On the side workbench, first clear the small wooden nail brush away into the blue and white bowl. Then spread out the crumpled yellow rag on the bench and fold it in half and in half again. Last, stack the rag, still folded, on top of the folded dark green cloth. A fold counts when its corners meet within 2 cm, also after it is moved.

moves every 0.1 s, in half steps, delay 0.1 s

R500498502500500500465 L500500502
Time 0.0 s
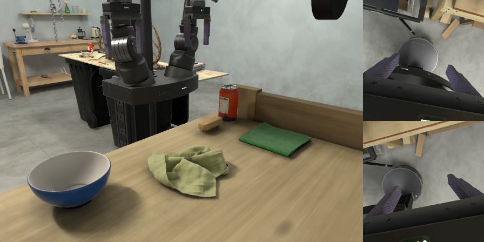C521 R454530478500600500431500428110e429457559 L516530552500600500431500428110e516457636

R506500500500504500500
R514504498498508500500
R526510494496516500500 L500498502
R540516489496526500500
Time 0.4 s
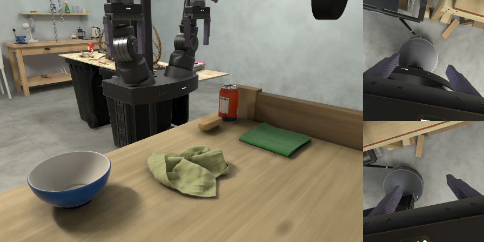C521 R456531477500600499427499431100e429457558 L516530552500600500431500428110e516457636

R550518483494530500500
R554520481492532500500
R554520483494534498500
R554520483494536498500
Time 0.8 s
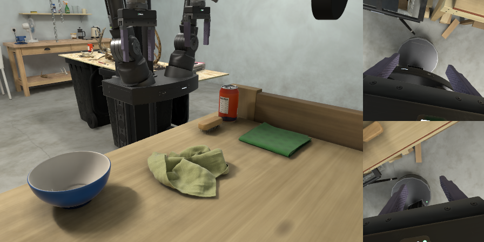C521 R467535473499600495413497450075e428458552 L516530552500600500431500428110e516457636

R554520481492536498500
R554520481492534500500
R556520483494534500500
R556520483494534498500
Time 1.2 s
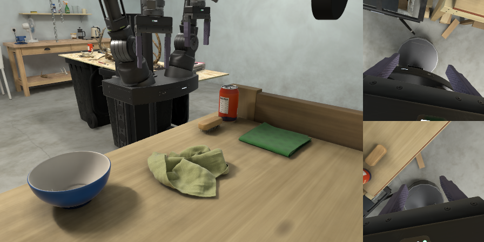C521 R479540469497600491403495475075e425461539 L516530552500600500431500428110e516457636

R554520483492534498500
R554520483492536498500
R554520483492536498500e529530445
R554520485494534500500e543522459
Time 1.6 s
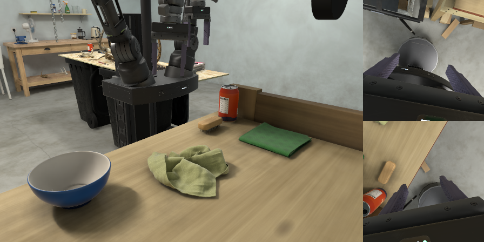C521 R491545464495599487400495503075e424470522 L516530551500600500431500428110e516457636

R554520485492534500500e551518467
R554520483492534500500e554518473
R554518483492534498500e558516479
R554518485492534498500e562512487
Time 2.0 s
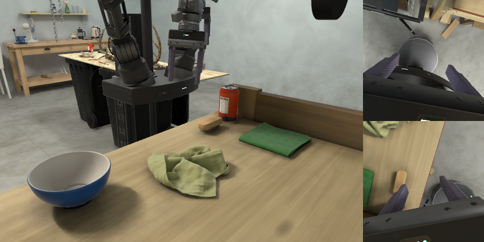C521 R503550460490598485404495529075e435475513 L516530551500600500431500428110e516457636

R552520485492534498500e568512493
R552520485494534498500e572514499
R552520485494534498500e574518501
R552522485492532500500e576522503
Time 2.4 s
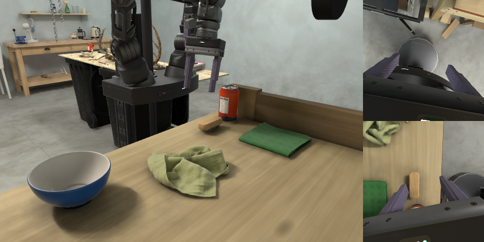C521 R515555456486598484416497554075e450478511 L516530551500600500431500428110e516457636

R542534487494526500500e566522507
R530546491496518498500e552518507
R516546496496510498500e534510507
R506540500498504500500e518508504
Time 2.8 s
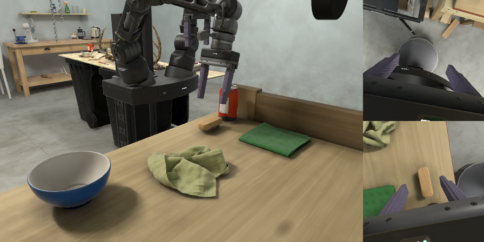C521 R524564453483597483427499568075e465483512 L516530552500600500431500428110e516457636

R500526502
hold
hold
hold
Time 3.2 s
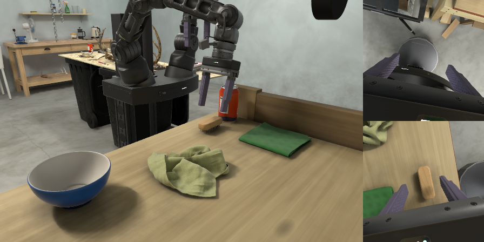C521 R524568453483597483427499569075e468484512 L516530552500600500431500428110e516457636

hold
hold
hold
R498496504
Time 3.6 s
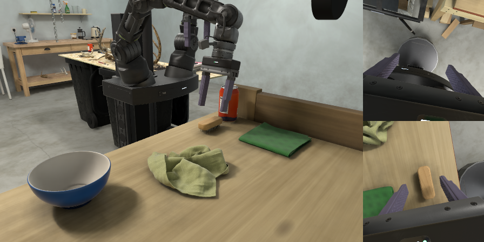C521 R524568453483597483427500569075e467484512 L516530552500600500431500428110e516457636

hold
hold
hold
R500512506500502500500
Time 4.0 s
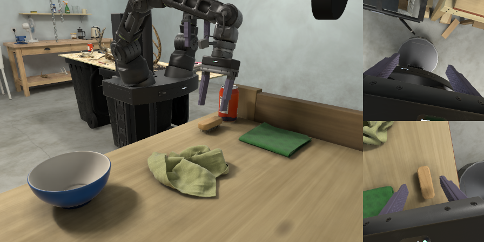C521 R524568453483597483427500569075e467484512 L516530552500600500431500428110e516457636

R500526508500504500500
R502538508498504500500
R502544508498504500500
R502542508
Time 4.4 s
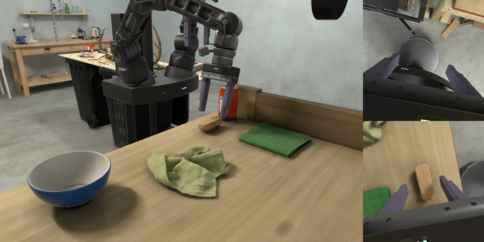C521 R524575455482597483429500571075e468485512 L516530552500600500431500428110e516457636

R500536504
R500524502500500498500
R498514502
hold
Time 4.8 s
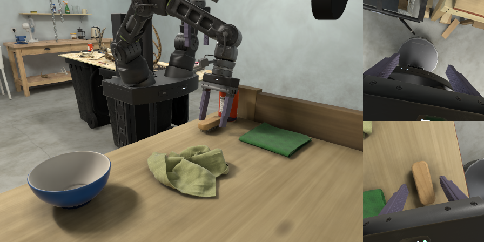C521 R525582455483597483430500571075e470487511 L516530552500600500431500428110e516457636

hold
hold
R500498502500500500494
hold
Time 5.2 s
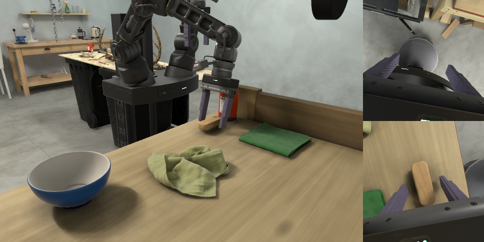C521 R524582455483597483430500571075e470487511 L516530552500600500431500428110e516457636

hold
R498498502500500500494
hold
R500498502500500500494
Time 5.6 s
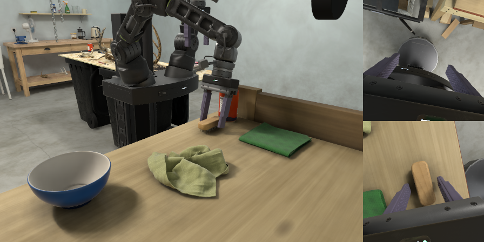C521 R524582455483597483430500571064e470487511 L516530552500600500431500428110e516457636

hold
R500498502500500500494
hold
R498498502500500500494
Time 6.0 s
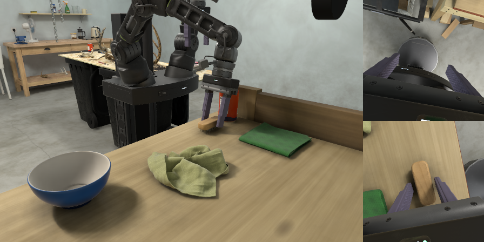C521 R525582455483597483430500571052e470487511 L516530552500600500431500428110e516457636

hold
R498498502500500500494
hold
R500498502498500500494
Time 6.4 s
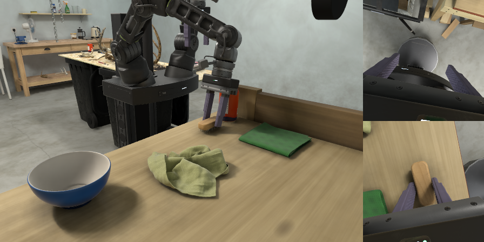C521 R524582455483597483430500571040e470487511 L516530552500600500431500428110e516457636

hold
R500498502500500500494
hold
R498500502500500500494
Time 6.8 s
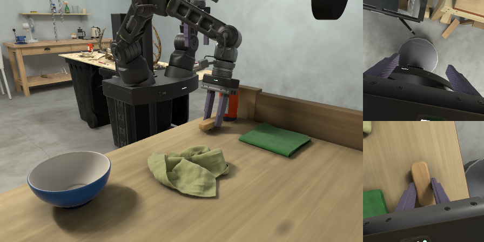C521 R525582455483597483430500571035e470487511 L516530552500600500431500428110e516457636

hold
hold
R496484498500498500500
R492466494498496500500
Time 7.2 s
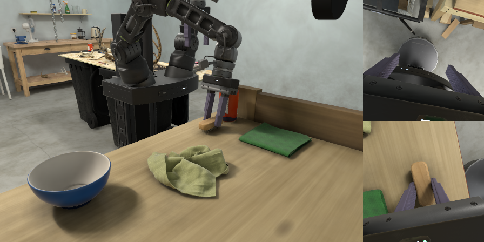C521 R524582455483597483430500571035e470487511 L516530552500600500431500428110e516457636

R488440488496494500500
R482422480494490502500
R469424469494488504500
R459438457494486504500
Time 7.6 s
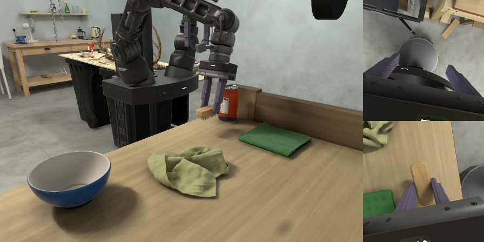C521 R521569451483596479425502566035e466483513 L516530552500600500431500428110e516457636

R447460443492484504500
R437480433490482504500
R431490427490480502500
R429490425490480502500
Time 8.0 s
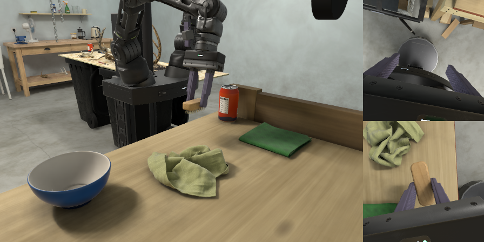C521 R509562437484594471417503556035e459479513 L516530552500600500431500428110e516457636

R431490427488480504500
R431492427488480504500
R431492427490480504500
R431492425490480504500e464506485
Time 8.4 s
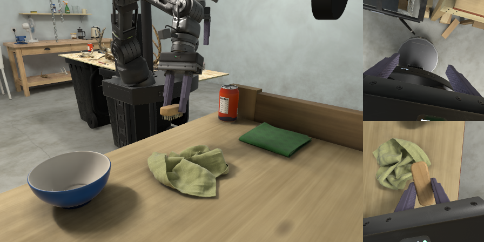C521 R493560420486591462409504542035e451478511 L516530552500600500431500428110e516457636

R431490425488480504500e464508485
R431490427488480502500
R433490429490480502500
R433490427490480504500
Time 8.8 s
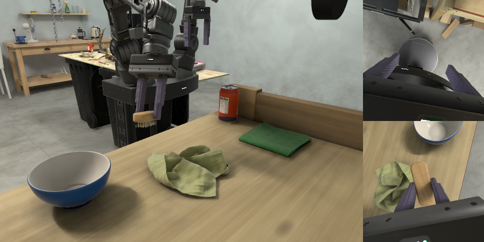C521 R478559403491588453404504527035e444480508 L516530551500600500431500428110e516457636

R431492427490480504500
R433492427488480504500
R433490427488480504500
R433490429490480504500
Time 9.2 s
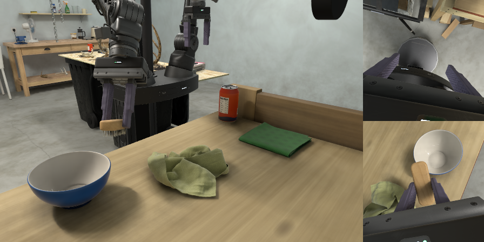C521 R463558386496584446401502511035e438485503 L516530551500600500431500428110e516457636

R437490433490482502500
R441490437490484502500
R455492453490486502500
R472494472494490502500
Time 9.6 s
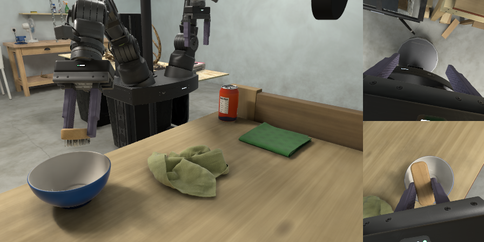C521 R449556371502580440400501498035e433495496 L516530551500600500431500428110e516457636

R486494488
hold
R500496504498500500500
R500496504
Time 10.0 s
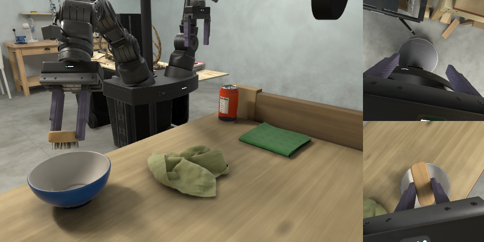C521 R446556368503579439400500495035e432499494 L516530551500600500431500428110e516457636

hold
R500500502
R502510500502500500500
R502524498504500500500
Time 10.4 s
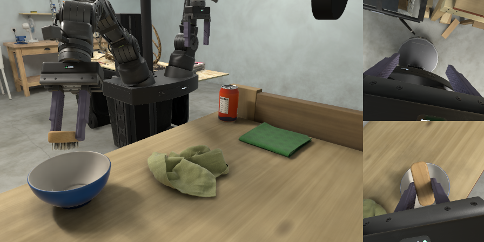C521 R446556368503579439400500495035e431499494 L516530551500600500431500428110e516457636

R504544496506500500500
R504558492508500502500
R504558492506500502500
R504548494504500500500
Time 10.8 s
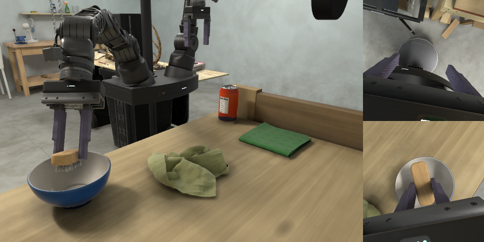C521 R447567366503582443400500495035e434508490 L516530551500600500431500428110e516457636

R502534498
R500524500
R498514502
R500508502
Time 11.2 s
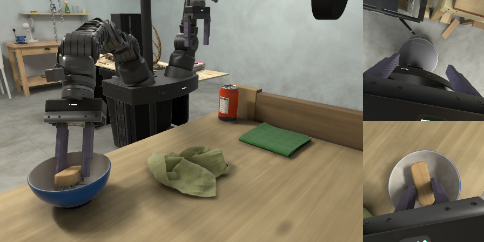C521 R447575365503583444400500495035e436517487 L516530551500600500431500428110e516457636

R500502502
hold
hold
hold
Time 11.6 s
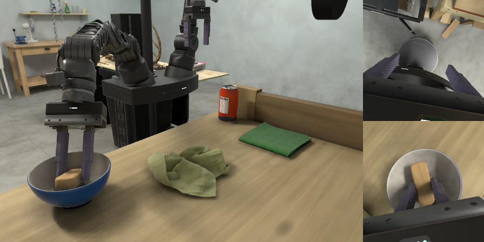C521 R447576365503583444400500495035e437518487 L516530551500600500431500428110e516457636

hold
R500496504
R500496506
hold
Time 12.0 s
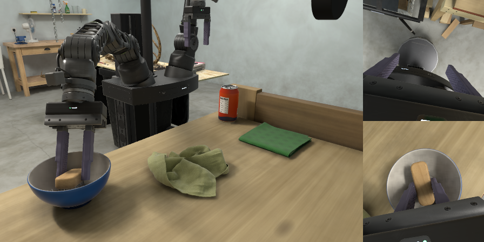C521 R447576365503583444400500495035e436517487 L516530551500600500431500428110e516457636

R500496504
hold
hold
R500496504500500500520
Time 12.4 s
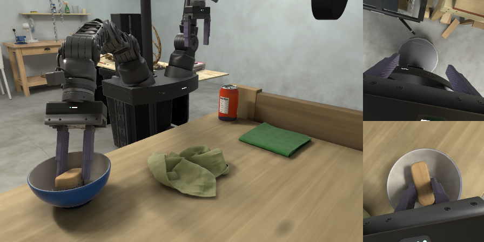C521 R447576365503583444400500495035e436517487 L516530551500600500431500428110e516457636

hold
hold
hold
hold
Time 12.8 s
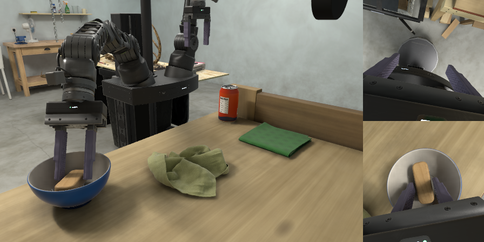C521 R448576365503583444400500495047e436517487 L516530551500600500431500428110e516457636

hold
hold
hold
R500484510
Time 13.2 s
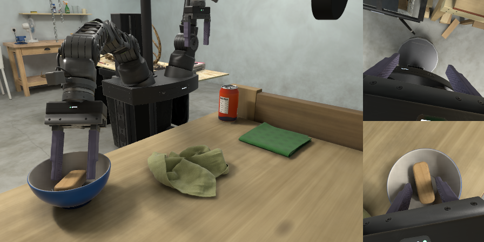C521 R447576365503583444400500495055e436517487 L516530551500600500431500428110e516457636

R498466520
R499440536
R503426546500500500467
R517434554
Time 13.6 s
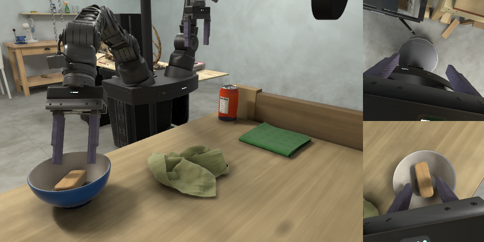C521 R447567370503583444400500495055e433506491 L516530551500600500431500428110e516457636

R533458559e489428540
R555488563500500502500e501442538
R569512565e517454532
R579522569502500502500e524462528
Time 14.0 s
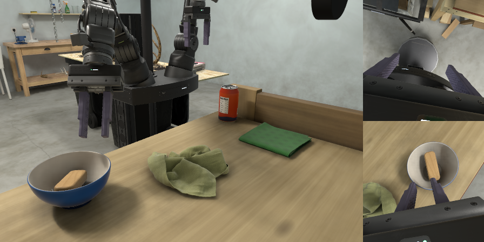C521 R457561383502582444400499495029e431489500 L516530551500600500431500428110e516457636

R579524569e528468524
R579526567500502502500e530476521
R579526567500502504500
R577524565
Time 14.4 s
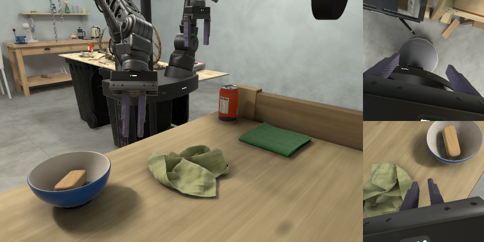C521 R474567397501583444400498495022e437482506 L516530551500600500431500428110e516457636

R571522561
R553516545500500502500
R533510529
R516504516
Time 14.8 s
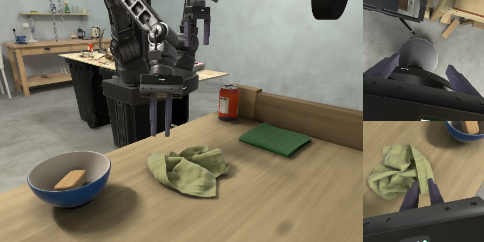C521 R488572408499583444400496496022e444479509 L516530551500600500431500428110e516457636

hold
hold
hold
hold
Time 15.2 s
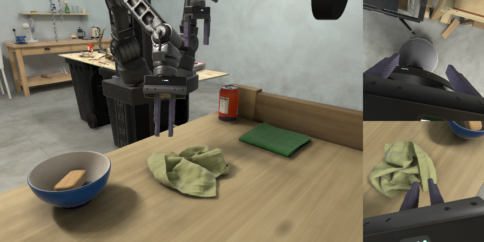C521 R489572409499583444400496496022e445479509 L516530551500600500431500428110e516457636

hold
R500498502
hold
hold
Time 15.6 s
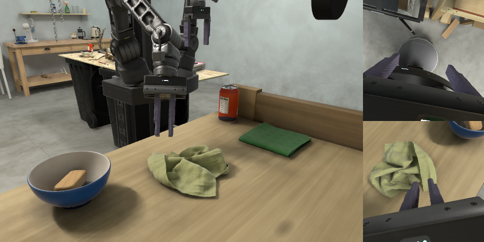C521 R489572409499583444400496496022e445479509 L516530551500600500431500428110e516457636

hold
R502512498
R504528494
R504542492
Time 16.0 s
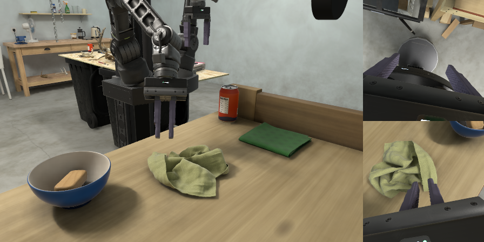C521 R490574408499583444400496496022e446479509 L516530552500600500431500428110e516457636

R504544494
R502538498
R500524502
R500514504
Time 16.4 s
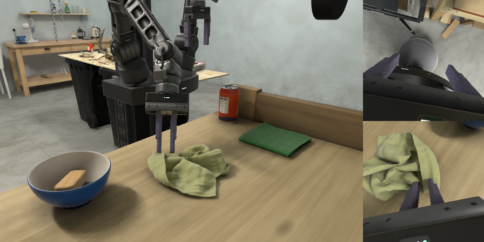C521 R490584406499583444400496496022e449484505 L516530551500600500431500428110e516457636

R500510504
hold
R500504502
R500504502
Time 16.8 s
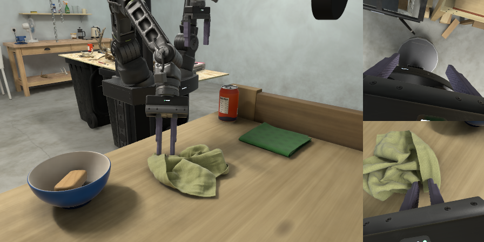C521 R490585407499582443400496496022e450484505 L516530552500600500431500428110e516457636

hold
R500504504502500500490
R500504502502500500490
R500504502500500498490
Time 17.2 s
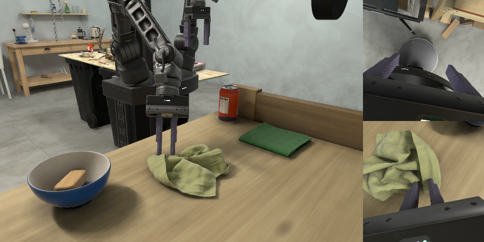C521 R490585407499583444400495496022e450485505 L516530552500600500431500428110e516457636

hold
R498504504500500500490
R498504504502500500494
R500504504502500500494
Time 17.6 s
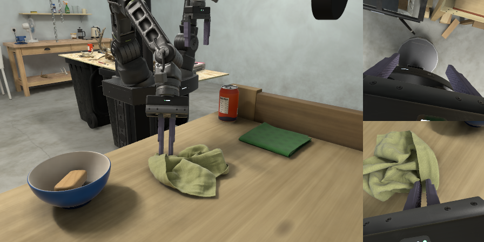C521 R490585407499582443400496496013e450485505 L516530552500600500431500428110e516457636

R498504504500500500494
hold
hold
R500504502502500498495
